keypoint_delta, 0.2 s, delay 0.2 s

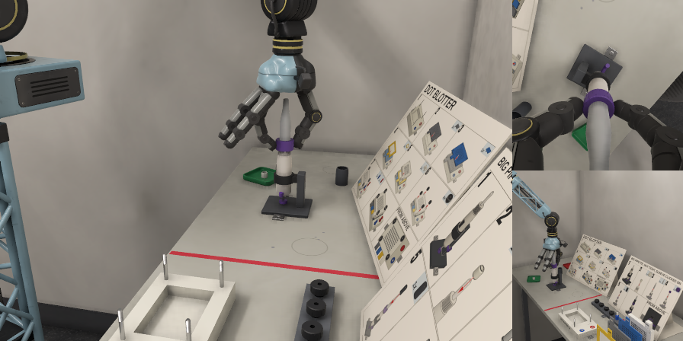R 61 275 954, -1 100 1, -96 0 -26, 33, tips 0 -29 175, 30 124 158, 0 28 178, -30 122 159. Base. Camera 1250, 0 34 94, 100 0 0

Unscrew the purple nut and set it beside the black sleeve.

R500498498468500519535501483t500526490i500486511m500459481r500487510
